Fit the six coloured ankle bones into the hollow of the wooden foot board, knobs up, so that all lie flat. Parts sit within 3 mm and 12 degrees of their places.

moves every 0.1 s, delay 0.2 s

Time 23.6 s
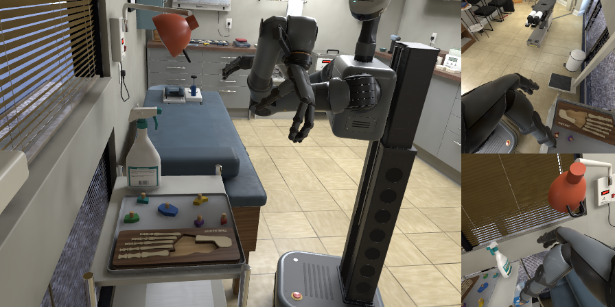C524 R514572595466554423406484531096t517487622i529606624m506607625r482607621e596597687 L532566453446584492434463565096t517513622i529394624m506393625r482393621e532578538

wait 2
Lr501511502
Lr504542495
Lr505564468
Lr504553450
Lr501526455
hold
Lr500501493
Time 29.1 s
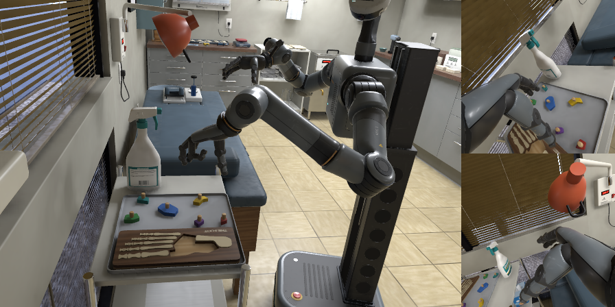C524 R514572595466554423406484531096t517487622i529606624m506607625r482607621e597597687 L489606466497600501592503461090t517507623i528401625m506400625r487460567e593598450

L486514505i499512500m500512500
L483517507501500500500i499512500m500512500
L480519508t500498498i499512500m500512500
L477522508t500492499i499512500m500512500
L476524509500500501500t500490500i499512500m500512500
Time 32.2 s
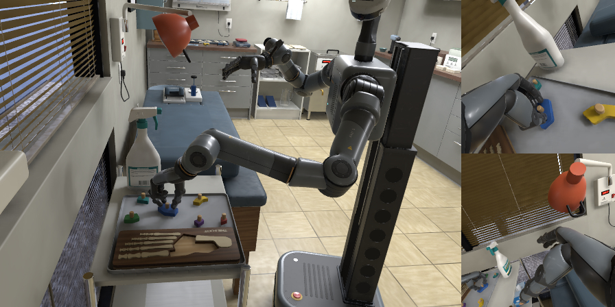C524 R514572595466554423406484531096t517487622i529606624m506607625r482607621e597597687 L465641472498600501592502461022t516472624i525434625m506434625r487460567e575605460

Lt500497500i500503500m500503500
Lt500494500i499506500m500506500
hold
Lt500495500i499506500m500506500
Lt500495500i499506500m500506500
Lt500495500i499506500m500506500
Lt500495500i499507500m500506500
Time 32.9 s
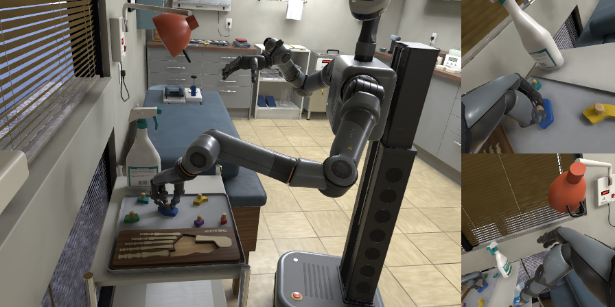C524 R514572595466554423406484531096t517487622i529606624m506607625r482607621e597597687 L465641472498600501592502461010t517466624i525440625m506440625r487460567e575605460

Lt501497499i500503499m500502499
Lt501492497i500504497m500504497r500500498
Lt502487495i500506497m500505496r500500497
L500499500t502486495m500506497
L500495500i499507497r500500497
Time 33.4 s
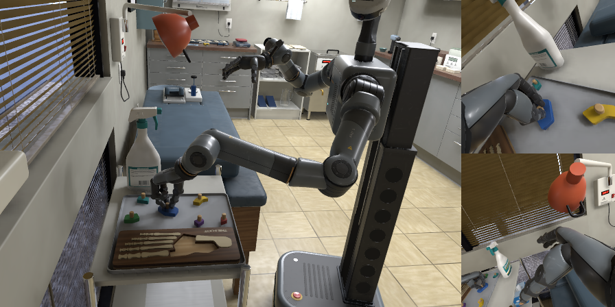C524 R514572595466554423406484531096t517487622i529606624m506607625r482607621e597597687 L465641472498600501592502461004t517465624i524445625m506445625r487460567e575605460

L500490500t501488496r500500497
L501483498500499500500r500500497
L504477495500498500500r500500497
L509477486500494500500
L515483477500489500500i499507498m500507497r500500497
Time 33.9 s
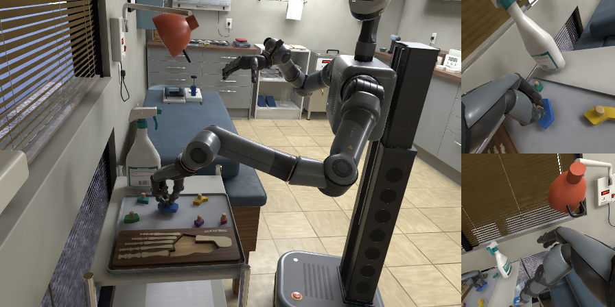C524 R514572595466554423406484531096t517487622i529606624m506607625r482607621e597597687 L465637471498600501592502461002t517463623i524445624m506445625r487460562e575604459

L522491467501483501500
L527497459501479501500
L529500455500478501500r500499499
L529501454500478500500
L529501455500478500500
